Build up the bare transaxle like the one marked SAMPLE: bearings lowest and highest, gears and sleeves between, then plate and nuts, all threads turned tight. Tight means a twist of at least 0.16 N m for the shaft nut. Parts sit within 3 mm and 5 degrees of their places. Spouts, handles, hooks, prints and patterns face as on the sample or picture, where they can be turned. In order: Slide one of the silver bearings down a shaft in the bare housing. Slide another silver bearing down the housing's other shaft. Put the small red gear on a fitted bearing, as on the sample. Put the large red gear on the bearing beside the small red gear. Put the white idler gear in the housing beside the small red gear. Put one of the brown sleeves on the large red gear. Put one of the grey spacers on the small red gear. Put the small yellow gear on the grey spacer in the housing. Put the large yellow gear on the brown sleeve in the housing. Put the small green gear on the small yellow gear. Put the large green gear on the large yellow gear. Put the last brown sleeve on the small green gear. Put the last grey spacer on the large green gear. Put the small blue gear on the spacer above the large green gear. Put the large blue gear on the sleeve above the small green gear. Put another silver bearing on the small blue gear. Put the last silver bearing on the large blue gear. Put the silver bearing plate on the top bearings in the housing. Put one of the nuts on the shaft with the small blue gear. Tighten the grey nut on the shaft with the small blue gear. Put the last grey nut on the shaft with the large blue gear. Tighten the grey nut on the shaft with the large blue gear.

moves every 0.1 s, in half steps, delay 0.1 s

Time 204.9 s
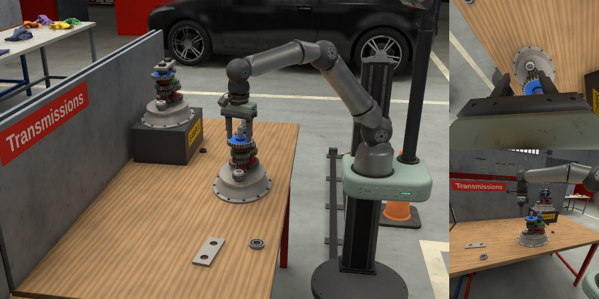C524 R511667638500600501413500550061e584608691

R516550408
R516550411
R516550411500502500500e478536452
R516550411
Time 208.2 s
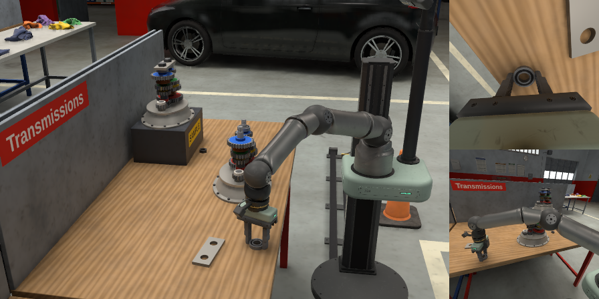C524 R523722570500600500415500553046e574650644

R500474503500500500490e496492507
R499448510
R495430533
R494422556500502500500
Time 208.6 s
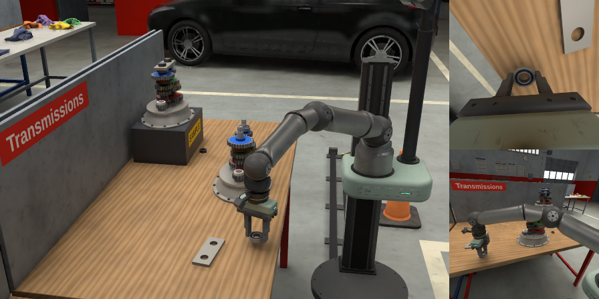C524 R523715572500600500415500553046e574647645

R492424574500504500500
R489432583501504498500
R490436586501504498500
R491438587500504500500
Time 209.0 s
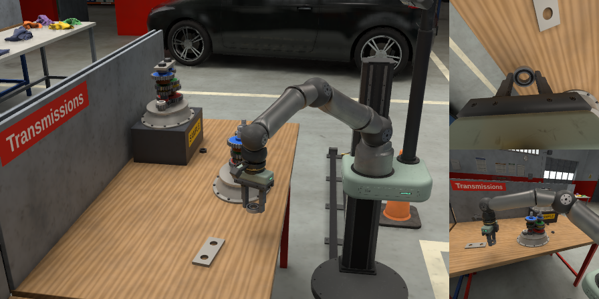C524 R520699589500600500417500556046e575631658

R492438586500504500500
R490436586501504498500
R489434583501504498500e516458558
R489434583e520462557
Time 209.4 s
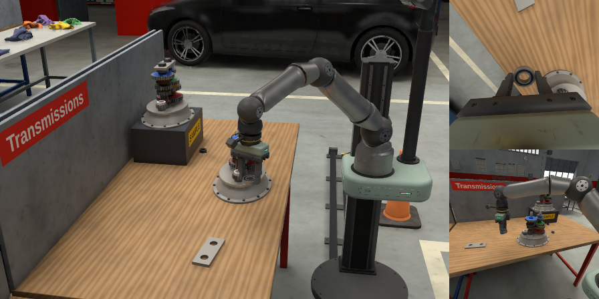C524 R518685608500600500419500558046e579618673

R490434586500504500500e524464552
R491434582e525466548
R489436583501504498500e525470542
R490440586501504498500e526474541
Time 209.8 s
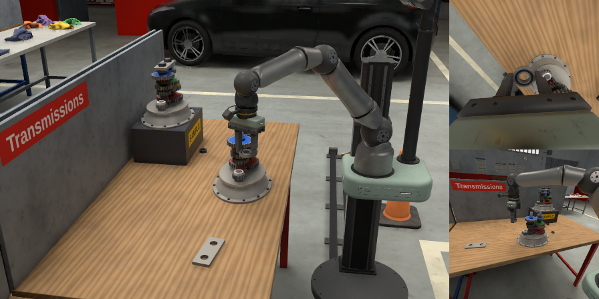C524 R516670626500600499420500560046e584609685

R490446592502504501500e526476543
R490452594502504501500
R489462596500504500500
R489474593500504500500
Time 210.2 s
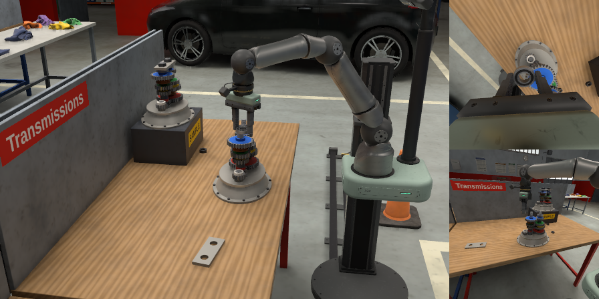C524 R513659647499600500422500563046e590604694

R493496573501504498500
R496512544
R496512520
R499504507
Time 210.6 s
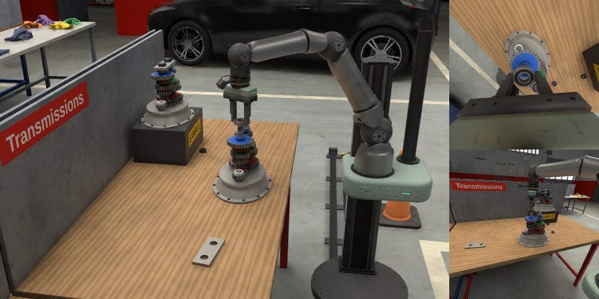C524 R512658661500600500423500564046e593601700

hold
hold
R498512499
R498526499
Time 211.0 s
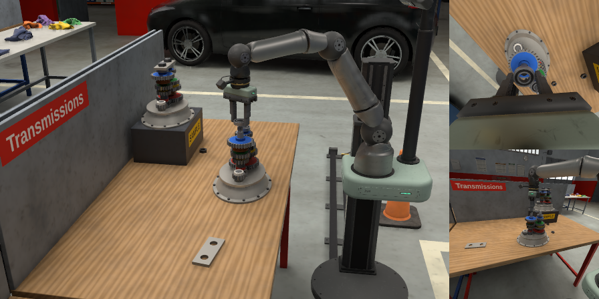C524 R512659661500600500423500564046e593601700

R500532500
R502528501
R500524500
R500520500499500502510
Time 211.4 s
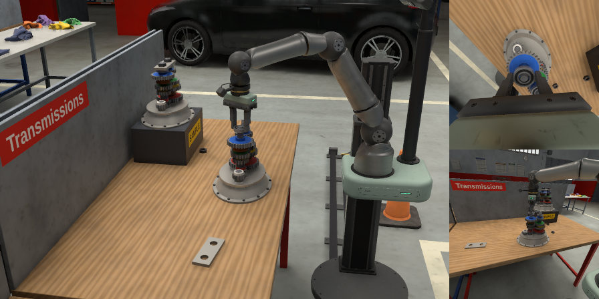C524 R512665661500600500423500564046e593601701

R500510500500500500508
R500504500
hold
R500496500
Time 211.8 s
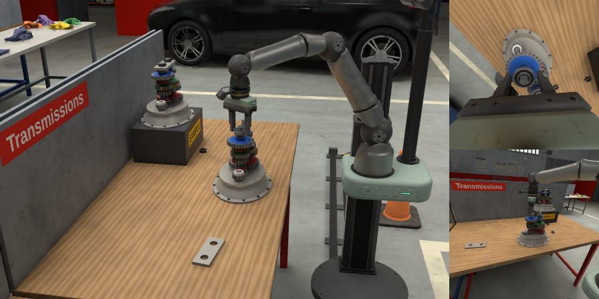C524 R512667661500600500423500564054e593601701

R500482500
R500470500
R500476500
R500490500
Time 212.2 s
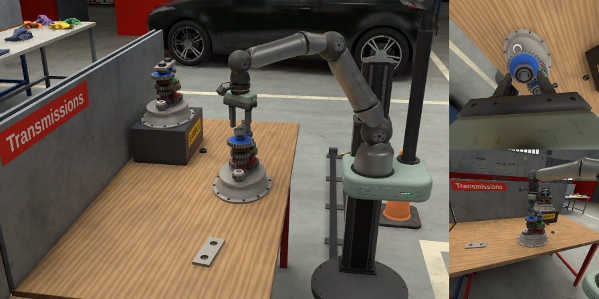C524 R512663661500600500423500564054e593601700

hold
R500500500500500500474
R500500500
hold
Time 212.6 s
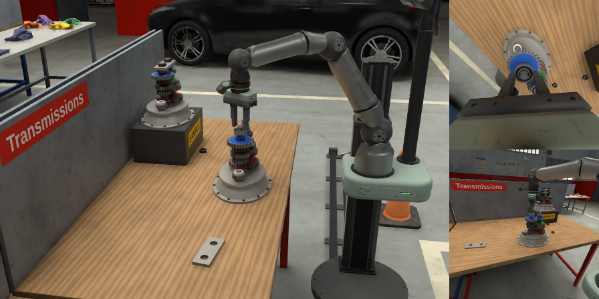C524 R512662661500600500423500564028e593601700

hold
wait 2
R500510500
R500522500
R500526500
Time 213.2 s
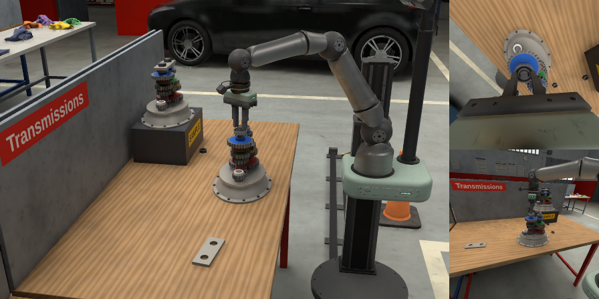C524 R512663661500600500423500564028e593601700

R500526500
R500536500
R500546500
R498548499
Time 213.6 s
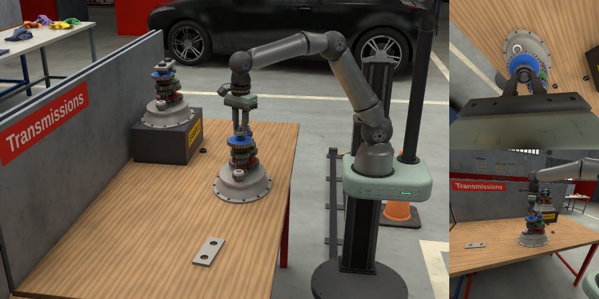C524 R512665661499600500423499564028e594601700

R498546499e489508509
R498542499
R499540502
hold
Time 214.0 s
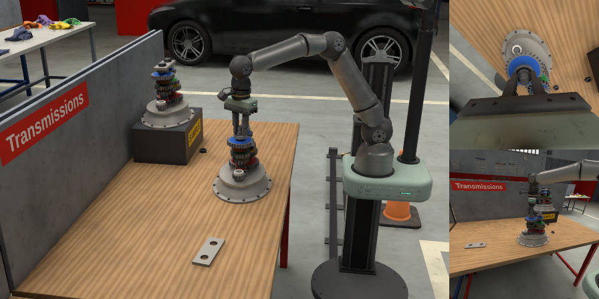C524 R512668661499600500423499564028e593601701

hold
R498516499
R497490497500500497500
R493458484496498502500
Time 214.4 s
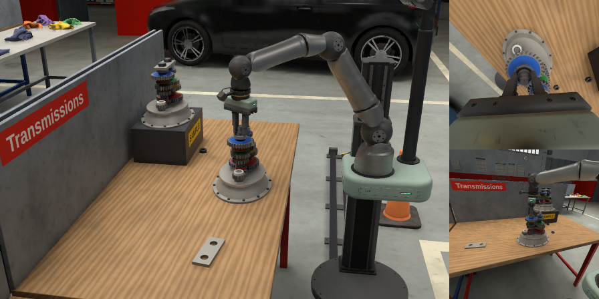C524 R512668661500600500423500564028e593601701

R489438464493496505538
R484472436491494508500
R476518414487492512500
R474540407484490513500
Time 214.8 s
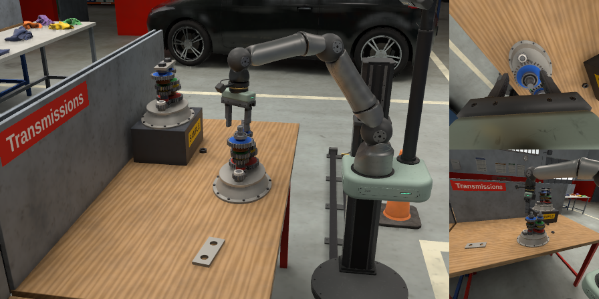C524 R509661650495600494421500562066e591602699

R474546407484490513500
R474548407484490513500e469522484
R477546407482490511500
R476544408482490511500
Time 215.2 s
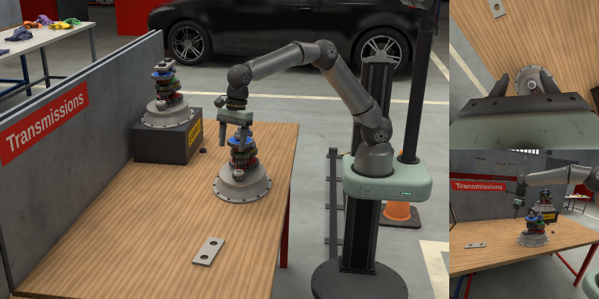C524 R504671629487597481417500555066e585607694

R477544407481490513500
R477546407480490512500
R476546408481490510500
R477546407482490511500
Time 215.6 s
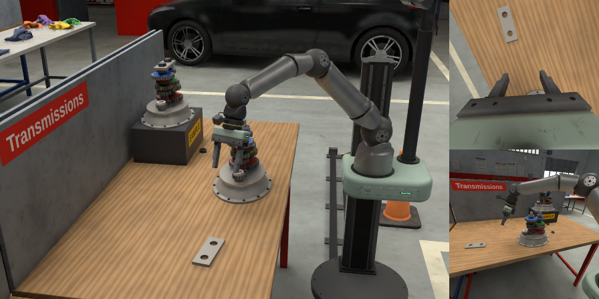C524 R498681609482593467413500549066e578613688

R479548408482490511500
R477548410481488510500
R476546408479488509500
R477546407479490509500e462568467
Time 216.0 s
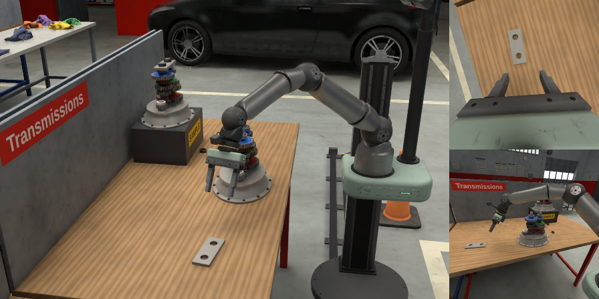C524 R494691589479586453409500541066e570624680

R479546408481490510500
R479550414482492508500
R480554422484492507500
R484554442488494505500
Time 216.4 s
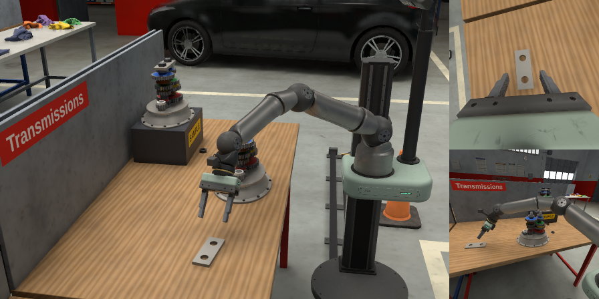C524 R489702569478577441406500534066e563639671

R490548465
R495528485496500502500
R498512496
R499502502500500500500
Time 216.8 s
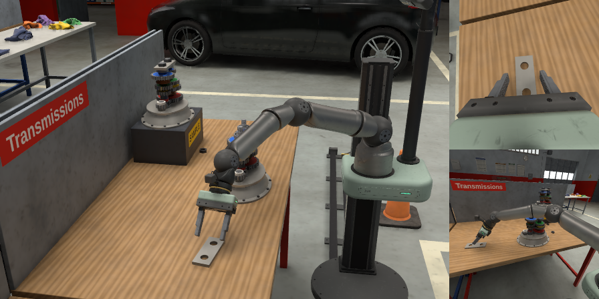C524 R488711562478574436405500533066e560650666

hold
hold
hold
R497514495
R496530489
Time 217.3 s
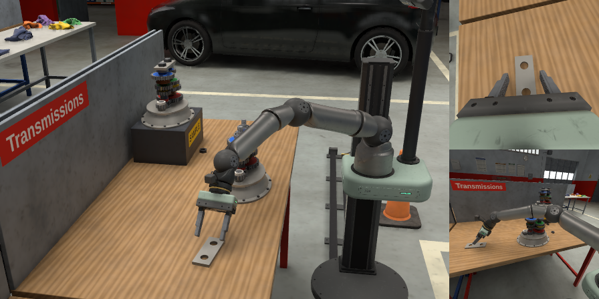C524 R488711562478574437405500532066e560651666

R496536489
R497532492
R500528494
R501524498
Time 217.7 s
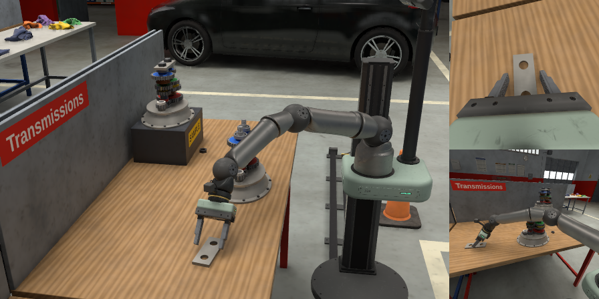C524 R487717560478574437405500532066e559656663

R500512500
hold
R500500500
R500500500500500500460
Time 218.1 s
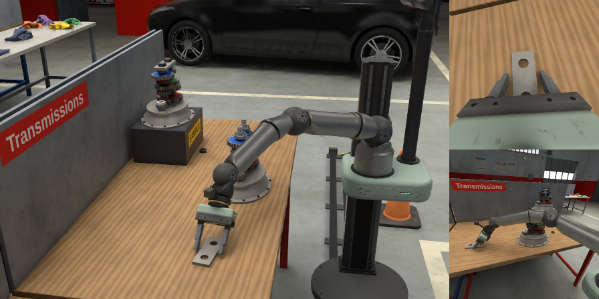C524 R487721560478574437405500532066e559658663

R500500500500500500460
R500500500500500500460
R500500500500500500490
R500496500500500500490
R500474503500498500490
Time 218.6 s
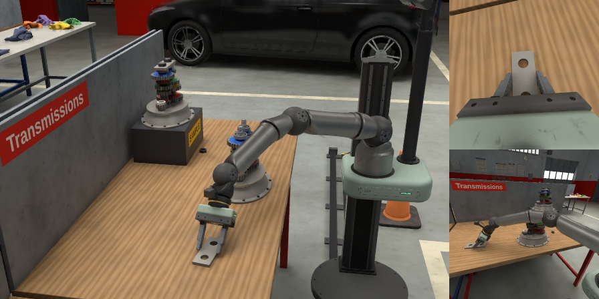C524 R487721560478574437405500532051e559658663

R502448510
R508428531
R514420549500498500500
R517420567
